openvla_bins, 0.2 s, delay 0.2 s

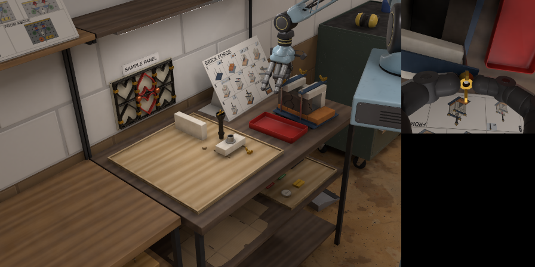R 364 -229 2089, 1 88 47, -57 39 -72, 12, tips 0 -21 158, 30 115 165, 0 14 159, -30 119 162. Base. Camera 1052, -5 -86 -51

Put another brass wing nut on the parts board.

128 124 126 128 108 115 0 128 128 128 128 128 128 128 128 128 128 126 130 128 128 128
